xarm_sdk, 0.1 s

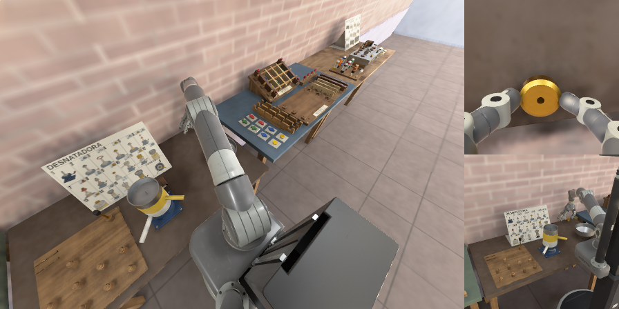R 774 -239 44, 1 5 -100, 16 99 5, 43, tips 0 -36 176, 30 101 174, 0 31 178, -30 107 170. Base. Camera -4 108 793, 45 -39 -80, -65 -76 0
arm.set_servo_cartesian([774.1, -238.6, 43.5, 177.3, 0.1, 170.9])
arm.set_gripper_position(242)
arm.move_thumb(0.0, -35.8, 175.9)
arm.move_index(30.3, 100.6, 174.0)
arm.move_middle(0.0, 30.8, 178.0)
arm.move_ring(-30.3, 107.0, 170.3)
base.move(0.0, 0.0, 0.0)

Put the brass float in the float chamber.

arm.set_servo_cartesian([753.8, -212.2, 73.6, 177.3, -0.1, 170.9])
arm.set_gripper_position(159)
arm.move_thumb(0.0, -30.3, 175.0)
arm.move_index(30.3, 100.7, 173.5)
arm.move_middle(0.0, 22.7, 176.2)
arm.move_ring(-30.3, 102.0, 172.6)
